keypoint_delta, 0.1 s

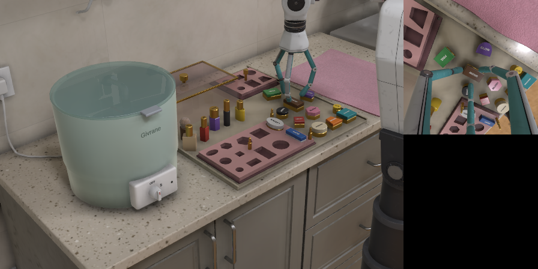R 237 827 1604, 0 100 0, 63 0 -78, 46, tips 0 -30 199, 25 15 199, -26 15 199. Base. Camera 879, -2 51 86, 100 4 0

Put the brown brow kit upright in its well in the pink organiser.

R499505499496501502504501498t500500500i500500500m500500500 B500500500
